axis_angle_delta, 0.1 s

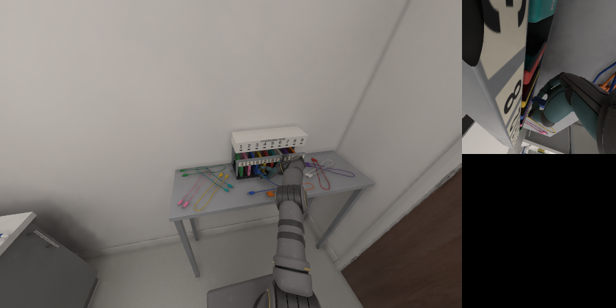R 620 -136 918, 53 85 0, -13 9 -99, 3, tips 15 28 90, 15 49 91, 5 38 53. Base. Camera 24 140 1504, 79 -17 -59, -21 -98 0

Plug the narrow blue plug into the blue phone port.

position: 0.7 0.1 0.1; rotation: 0.52 -0.86 0.04 0.2; gripper: 0.0; thumb: 0.4 1.8 -1.0; index: 0.4 -1.7 -1.1; middle: 0.0 0.0 0.0
base: 0.0 0.0 0.0
